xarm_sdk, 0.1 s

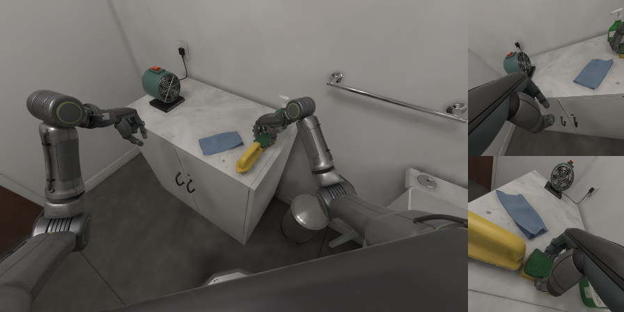R 675 -262 28, 0 -1 -100, 82 57 0, 47, tips 19 22 148, 25 86 150, 4 86 149, -15 83 145, -33 83 130. L 640 221 164, -2 -18 -98, -95 31 -4, 6, tips 18 -38 148, 18 -73 149, 8 -52 89, -12 -48 79, -25 -47 71. Camera 132 -15 611, 63 -13 -77, -20 -98 0
right.set_servo_cartesian([675.0, -262.2, 28.5, -179.8, 0.3, 125.0])
right.set_gripper_position(346)
right.move_thumb(18.5, 22.0, 148.3)
right.move_index(24.5, 86.2, 149.6)
right.move_middle(4.3, 86.4, 148.8)
right.move_ring(-15.3, 83.1, 145.0)
right.move_little(-32.9, 83.1, 130.2)
left.set_servo_cartesian([640.5, 220.7, 163.5, -177.8, -10.1, -108.3])
left.set_gripper_position(46)
left.move_thumb(18.3, -38.4, 148.0)
left.move_index(18.5, -72.7, 149.1)
left.move_middle(7.7, -52.1, 88.6)
left.move_ring(-11.6, -47.8, 78.6)
left.move_little(-25.1, -46.9, 70.7)

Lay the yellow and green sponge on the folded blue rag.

right.set_servo_cartesian([676.9, -263.9, 39.4, -180.1, 0.6, 124.0])
right.set_gripper_position(242)
right.move_thumb(17.8, 26.7, 147.8)
right.move_index(24.5, 84.2, 148.5)
right.move_middle(4.4, 84.9, 148.5)
right.move_ring(-15.2, 80.1, 144.7)
right.move_little(-32.8, 82.7, 130.2)
left.set_servo_cartesian([640.5, 220.5, 163.5, -177.8, -10.1, -108.3])
left.set_gripper_position(45)
left.move_thumb(18.3, -38.5, 148.0)
left.move_index(18.4, -73.0, 149.0)
left.move_middle(7.7, -52.1, 88.8)
left.move_ring(-11.7, -48.0, 77.9)
left.move_little(-24.7, -46.9, 70.9)
